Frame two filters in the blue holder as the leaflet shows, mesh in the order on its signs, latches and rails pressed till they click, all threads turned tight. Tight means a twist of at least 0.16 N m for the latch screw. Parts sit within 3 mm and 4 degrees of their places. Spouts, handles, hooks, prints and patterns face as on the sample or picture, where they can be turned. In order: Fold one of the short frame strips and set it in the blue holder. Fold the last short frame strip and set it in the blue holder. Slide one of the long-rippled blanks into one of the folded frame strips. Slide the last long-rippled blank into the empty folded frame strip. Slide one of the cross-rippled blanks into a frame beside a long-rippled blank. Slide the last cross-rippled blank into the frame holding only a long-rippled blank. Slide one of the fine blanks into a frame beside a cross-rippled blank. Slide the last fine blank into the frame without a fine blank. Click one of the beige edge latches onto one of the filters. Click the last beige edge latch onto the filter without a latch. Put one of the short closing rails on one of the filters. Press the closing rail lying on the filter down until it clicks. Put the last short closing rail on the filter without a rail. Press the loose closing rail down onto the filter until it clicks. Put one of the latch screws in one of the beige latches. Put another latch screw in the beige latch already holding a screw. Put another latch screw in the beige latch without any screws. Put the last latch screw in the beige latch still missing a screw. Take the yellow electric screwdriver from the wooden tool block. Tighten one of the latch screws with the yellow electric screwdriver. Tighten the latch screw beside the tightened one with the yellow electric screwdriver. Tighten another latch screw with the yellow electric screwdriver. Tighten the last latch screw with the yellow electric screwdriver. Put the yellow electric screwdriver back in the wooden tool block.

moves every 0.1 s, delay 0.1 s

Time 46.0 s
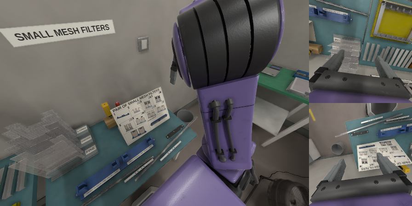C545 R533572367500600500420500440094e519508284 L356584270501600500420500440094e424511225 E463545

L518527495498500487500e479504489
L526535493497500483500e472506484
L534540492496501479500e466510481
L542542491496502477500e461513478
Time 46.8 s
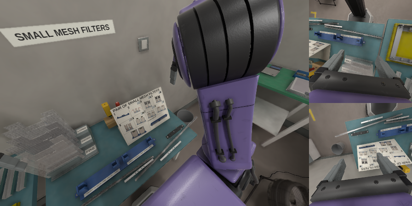C545 R533572367500600500420500440094e519508284 L382608265546588491424533444094e401520211 E463545

L559512484499514477500e456539458
L554504480501518482500e459544455
L546499475503522488500e464548453
L534495472506524496500e470550452
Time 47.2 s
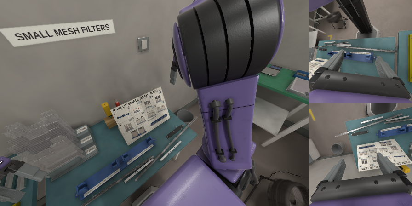C545 R534572367500600500420500440094e519508284 L400611259562576480425551458094e387533197 E463545

L520494471508524504500e477551452
L504493473512522512500e484551452
L490493476514517519500e491548453
L479491480515511524500e497545454
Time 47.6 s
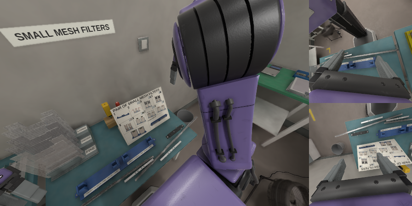C545 R533572367500600500420500440094e519508284 L405609251551582474414548482094e381546185 E463545

L472490483515505526500e502541457
L468489485515500526500e506537462
L467488486513497525500e508532466
L469487487511495522500e509525472
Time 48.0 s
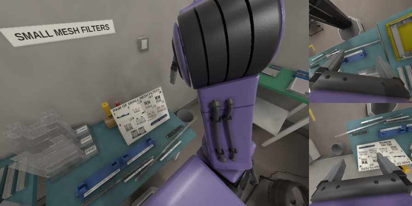C545 R533572367500600500420500440094e519508285 L396605245523597488403523494094e381561170 E463545

L474488488509494519500e509520478
L480490491506495514500
L487494494504496509500
hold
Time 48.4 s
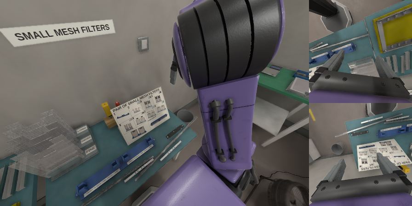C545 R533572367500600500420500440094e519508285 L387601241503600499401503489094e384568161 E463545

L497499499
hold
hold
hold
R500501499
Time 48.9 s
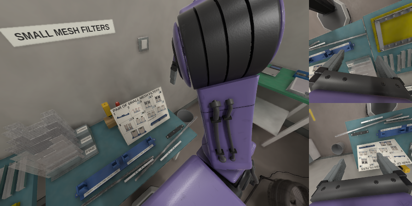C545 R533572367500600500420500440094e519508284 L386601240500600500401500488094e385569160 E463545

R499506498498499500500
R497515494494497500500e505499507
R495527488488495501500e510499514
R492538481483493501500e514499520
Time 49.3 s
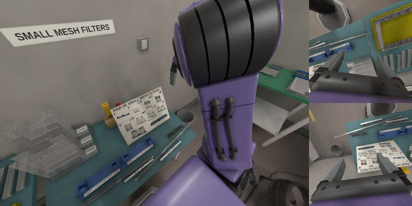C545 R533575366500600496421498439094e519508285 L386601241500600500401500488094e385569160 E463545

R489547474478490502500e518501526 L501500500
R485553465473487503500e523502531
R482555456470483504500e528505536
R479554447468479505500e532508539
